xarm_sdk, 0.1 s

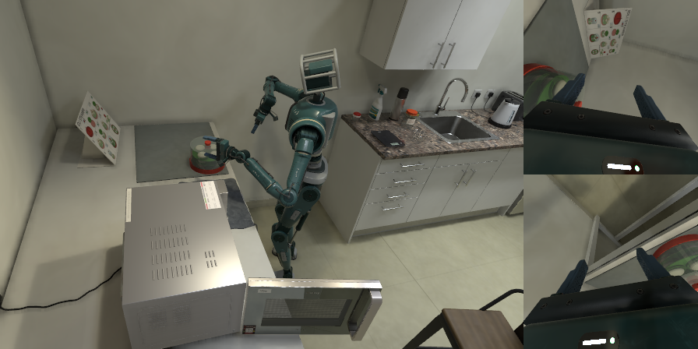R 349 -124 1072, 33 -7 -94, 4 100 -6, 88. L 541 271 1133, 96 -28 -8, 8 -2 100, 88. Base. Camera 147 1694 2056, 5 -81 -59, -98 -15 11
right.set_servo_cartesian([349.0, -123.9, 1072.4, -176.3, 19.5, 178.7])
right.set_gripper_position(678)
left.set_servo_cartesian([540.7, 270.7, 1132.9, 94.7, 0.0, 73.4])
left.set_gripper_position(679)
base.move(0.0, 0.0, 0.0)

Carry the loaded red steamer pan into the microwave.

right.set_servo_cartesian([379.4, -113.3, 1057.6, -168.9, 27.0, 199.7])
left.set_servo_cartesian([532.9, 258.7, 1070.8, 94.2, -0.5, 75.4])
